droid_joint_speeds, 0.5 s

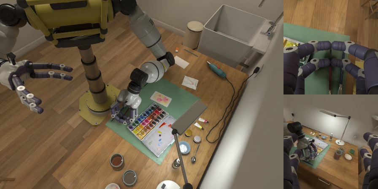R joints 38 44 -22 137 -109 54 -95, 615 -102 447, 50 84 -20, 86 -46 21, 202, tips 29 -117 235, 29 116 235, -29 116 235, -29 -116 235. L joints 25 34 -30 123 -129 85 -80, 640 172 36, 34 -46 -82, -66 -74 14, 0, tips 29 13 210, 29 -11 210, -29 -13 211, -29 12 211. Torso joints 613. Camera 1162 164 1085, -54 16 -82, 24 97 3

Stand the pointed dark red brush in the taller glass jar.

[0.00, 0.00, 0.00, 0.00, 0.00, 0.00, 0.00, 0.00, 0.000, 0.000, 0.000, 0.000, 0.000, 0.000, 0.000, 0.000, 0.000, 0.000, 0.000, 0.000, 0.18, -0.01, 0.07, 0.05, 0.15, 0.20, 0.08, 1.00, 0.000, 0.000, 0.000, 0.000, 0.000, 0.000, 0.000, 0.000, 0.000, 0.000, 0.000, 0.000, -0.001]
